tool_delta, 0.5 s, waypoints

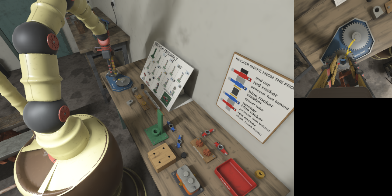R -312 653 978, -1 100 0, 1 0 -100, 36. Base. Camera 750, -5 70 71, 100 7 0

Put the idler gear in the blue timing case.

R499500511500500500488 B500500500
